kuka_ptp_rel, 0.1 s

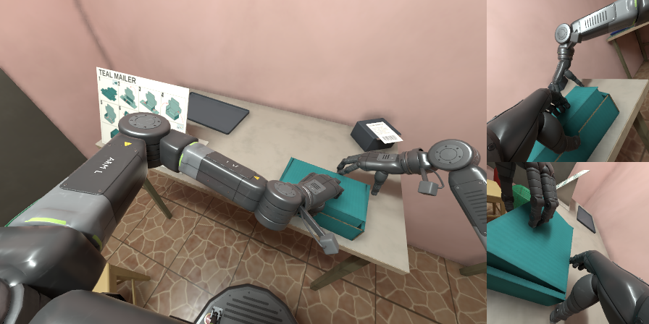R joints 43 43 -30 88 84 -76 -45, 515 -237 864, 3 9 -100, 41 91 9, 96, tips 15 -10 124, 23 103 125, 4 103 125, -12 104 122, -28 102 104. L joints 82 17 -102 120 15 -63 86, 389 -125 901, 24 -29 -93, -72 59 -37, 57, tips 14 -11 124, 21 -84 125, 4 -83 125, -13 -81 122, -27 -84 109. Torso joints 273. Base. Head 14 46. Camera 98 18 1360, 63 17 -76, 24 -97 -2

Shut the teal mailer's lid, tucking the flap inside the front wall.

L: PTP_REL {A1 1.42, A2 -0.73, A3 0.25, A4 -1.14, A5 5.24, A6 0.28, A7 -1.87}
L: GRIP(58.8)
L: SET_thumb({thumb_x 0.4, thumb_y 1.3, thumb_z 0.0})
L: SET_middle({middle_x 0.1, middle_y -1.2, middle_z 0.4})
L: SET_ring({ring_x 0.0, ring_y -0.9, ring_z 0.0})
